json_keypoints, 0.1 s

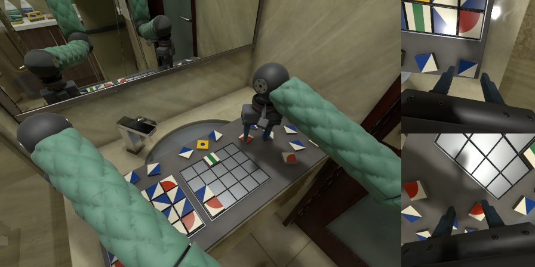R 583 -142 65, 0 0 -100, 58 81 0, 54. L 696 357 57, 0 0 -100, 10 100 0, 54. Camera 316 235 510, 61 -37 -70, -54 -84 -3
{"right": {"points": [583.0, -142.0, 185.2, 561.3, -172.0, 65.2, 604.5, -111.8, 65.2]}, "left": {"points": [696.4, 356.9, 176.6, 699.6, 393.7, 56.7, 692.5, 320.5, 56.6]}}

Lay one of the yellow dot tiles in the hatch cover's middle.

{"right": {"points": [605.2, -196.3, 183.9, 579.4, -223.0, 63.9, 630.5, -169.4, 63.8]}, "left": {"points": [696.4, 356.5, 176.8, 699.7, 393.4, 56.9, 692.5, 320.2, 56.7]}}
